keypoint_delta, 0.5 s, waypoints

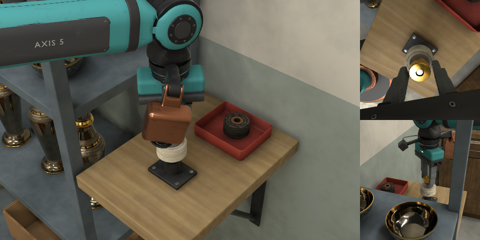R -19 591 690, 0 100 0, 100 0 8, 41. Camera 708, 0 64 77, 100 1 0

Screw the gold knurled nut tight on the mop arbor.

R500500500547501446453501554
